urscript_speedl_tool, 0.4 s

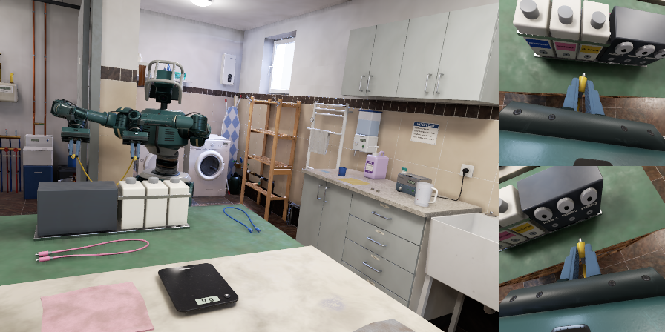R -727 292 1473, 21 77 -60, -94 -1 -34, 12. L -493 291 1562, 21 77 -60, -94 0 -33, 13. Base. Camera 1405, 2 18 98, 99 -10 0

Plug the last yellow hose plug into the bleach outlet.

speedl(in_tool([0.000, 0.000, 0.000, 0.00, 0.00, 0.00]), a=5) # right
rq_move(254) # right
speedl(in_tool([0.000, 0.000, 0.000, 0.00, 0.00, 0.00]), a=5) # left
rq_move(254) # left
set_base([0.082, -0.057, 0.263])
